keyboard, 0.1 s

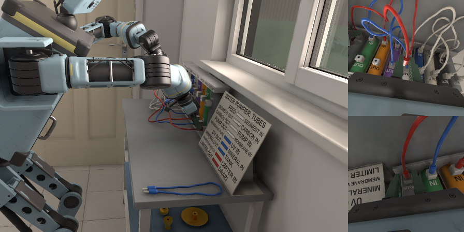R 141 461 1149, 49 87 11, -22 0 98, 28. L -3 311 1363, 49 86 10, -21 1 98, 13. Base. Camera 524, 3 35 94, 100 -8 0

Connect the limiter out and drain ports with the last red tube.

R> a11 r12 s8 e2 L> d3 f1 s11 q1 x13
